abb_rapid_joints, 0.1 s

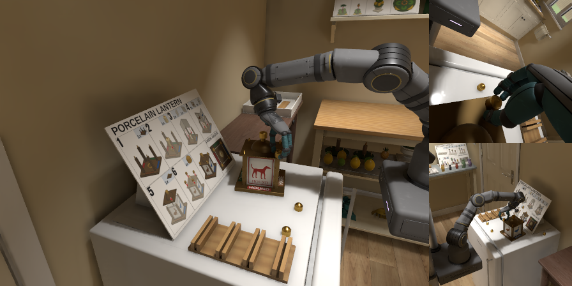R joints 144 -50 131 67 55 109 -148, 467 137 133, 0 0 -100, -77 64 0, 28, tips 13 19 105, 18 59 105, 3 60 105. Torso joints 542. Base. Camera 344 825 459, 39 -83 -40, -91 -41 -3
MoveAbsJ [143.7,-50.1,131.3,67.5,55.4,109.1,-148.2], vmax, fine, tool0;
g_MoveTo 28.2;
Set_thumb [13.1,18.7,104.5];
Set_index [17.7,59.5,105.0];
Set_middle [2.9,59.5,105.1];
Set_torso [541.6];
Set_base [0.0,0.0,0.0];

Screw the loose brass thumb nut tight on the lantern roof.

MoveAbsJ [143.4,-49.6,131.0,68.5,55.8,108.5,-147.2], vmax, fine, tool0;
g_MoveTo 19.0;
Set_thumb [13.1,23.9,104.5];
Set_index [17.7,55.5,105.0];
Set_middle [3.0,54.6,105.1];
Set_base [0.0,-0.2,0.0];
